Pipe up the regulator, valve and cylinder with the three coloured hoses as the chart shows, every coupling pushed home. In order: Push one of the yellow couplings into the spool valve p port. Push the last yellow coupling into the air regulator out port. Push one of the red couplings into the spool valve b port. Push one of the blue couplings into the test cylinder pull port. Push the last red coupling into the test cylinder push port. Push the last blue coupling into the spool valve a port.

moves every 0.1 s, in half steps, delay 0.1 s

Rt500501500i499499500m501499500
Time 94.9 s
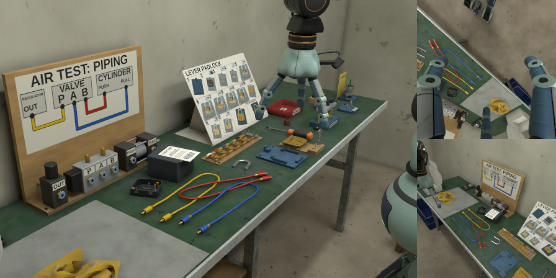C523 R549588485499600500464500407142t500418647i570541647m430541647e629500509

Rt500506500i492495501m508495501
Rt500525506i476486506m524486506
Rt500528505i470483505m530483505
Rt500525503i471483502m529483502
Rt500516499i473485499m527485499
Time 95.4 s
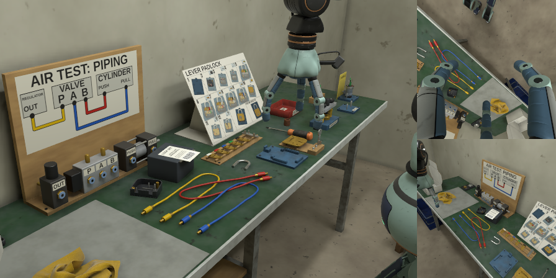C523 R549588485499600500464500407091t500444652i545526652m455526652e629500509

Rt500512498i476487498m524487498
Rt500513496i479488497m521488497
Rt500510496i481489496m519489496
hold
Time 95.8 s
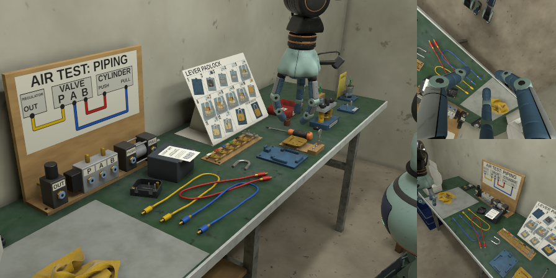C523 R549588485499600500464500407035t500462649i517510650m483510650e629500509

hold
Ri497498499m503498499
Ri499499499m501499499
hold
B500501500
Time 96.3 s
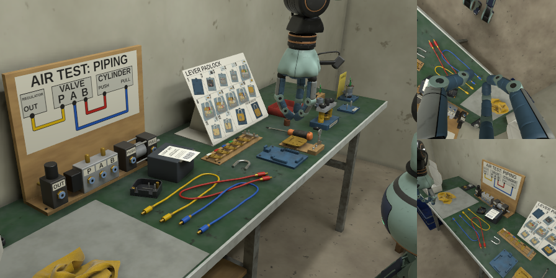C523 R549588485499600500464500407018t500466647i507504647m493504647e629500509

B502504498
B504507497
B505511495
B507515493
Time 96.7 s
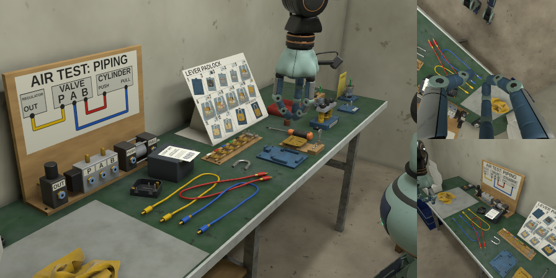C523 R547588483499600500463499407018t500466647i507504647m493504647e627500507

B508519492
B510522491
B511525490
B513527488
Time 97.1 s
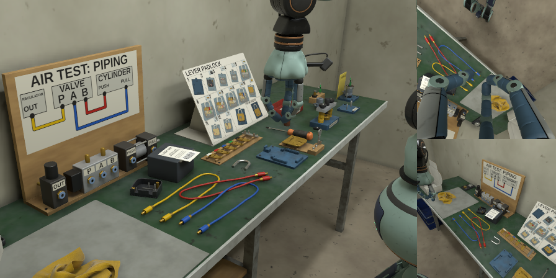C523 R539588479499600500461499408018t500466647i507504647m493504647e619500500

B514529487
B515532486
B516534485
B517535484
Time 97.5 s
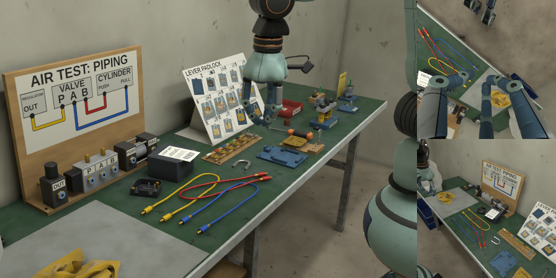C523 R526588473499600500457499410018t500466647i507504647m493504647e608500491

B517536484
B517537484
B517538484
B518538484
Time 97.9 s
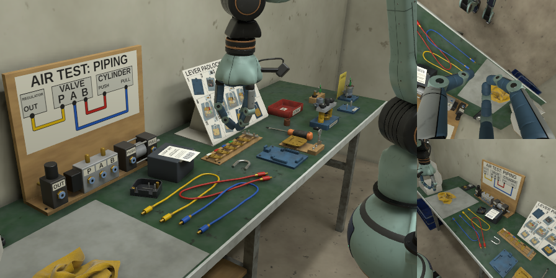C523 R511588466499600500452499412018t500466647i507504647m493504647e594500480

B518538483
B517537484
B517536484
B517535485
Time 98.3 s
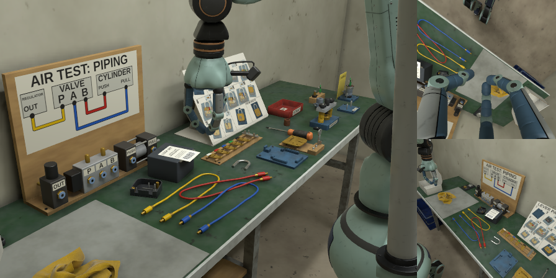C523 R494588460499600500447499415018t500466647i507504647m493504647e579500471

B516534485
B514532486
B513529487
B512526489
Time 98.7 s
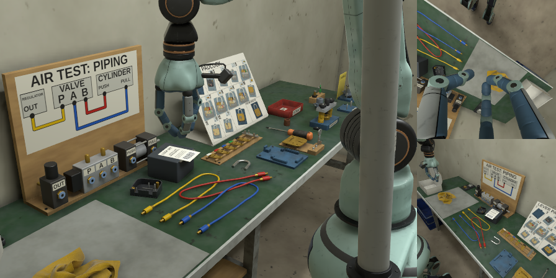C523 R483588456499600500444500417018t500466647i507504647m493504647e566500463

B511523490
B510520491
B508517493
B506514495
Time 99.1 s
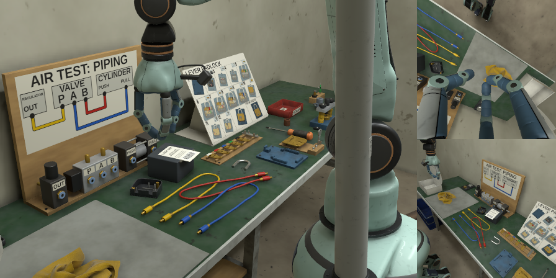C523 R473588453499600500442500419018t500466647i507504647m493504647e558500458

B504510496
B503506497
hold
hold
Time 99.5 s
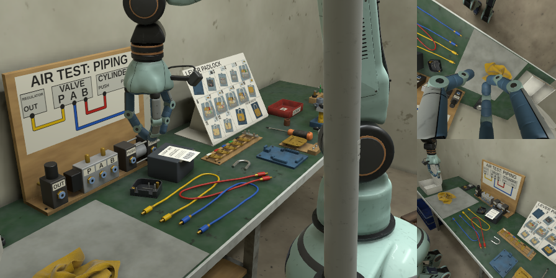C523 R471588453499600500441500419018t500466647i507504647m493504647e555500456

hold
hold
hold
hold
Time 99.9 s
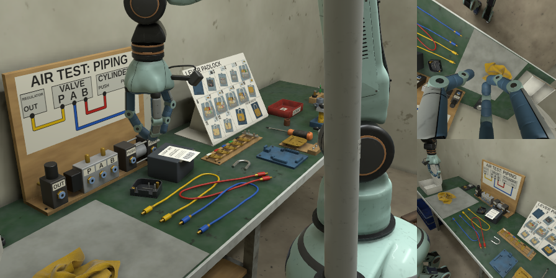C523 R471588453499600500441500419018t500466647i507504647m493504647e555500456

hold
R497524522497516501500
R491548548497536501500
R485566567496552501500
R485578575495562503500
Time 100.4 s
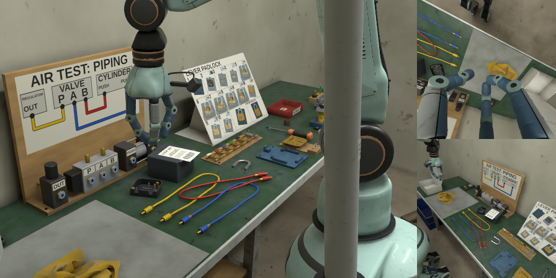C523 R470595460499600499428498431018t500466647i508504647m493504647e550501458

R484586583493568502500
R484588585493572502500
R484588585494572500500
R484588585494572500500
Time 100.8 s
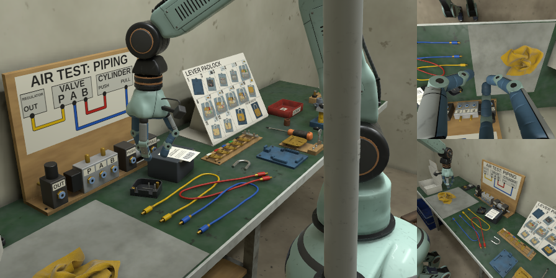C523 R466617480496600493402495483018t500466647i508504647m492504647e538506464

R484586585492570498500
R484588585492572498500
R484588585492572498500
R484586583490570497500
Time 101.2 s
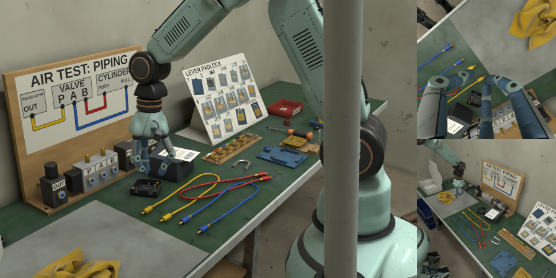C523 R463633496494599490405497530018t500466647i508504647m492504647e525516476

R485580575490562497500
R486568565494552498500
R491552549496536499500
R494536534498518499500
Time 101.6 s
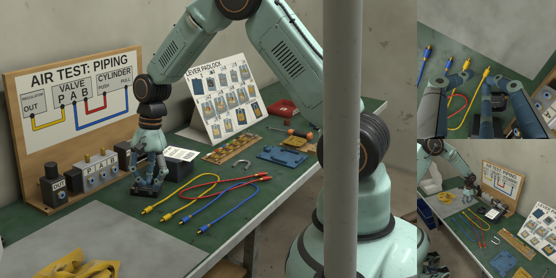C523 R459650512491599486427503568018t500466647i508504647m492504647e516528488

R497518516500508500500
hold
R500500500
hold
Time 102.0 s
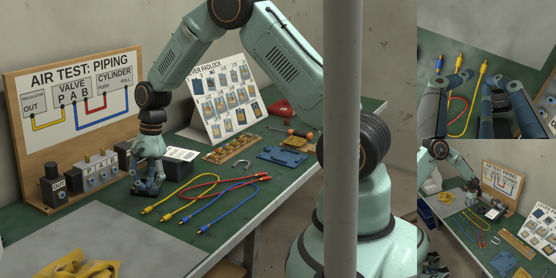C523 R459653515491599486431504572018t500466647i508504647m492504647e515530489

R500504500
R499526504502500501500
R498552508501500503500
R498562508503502503500
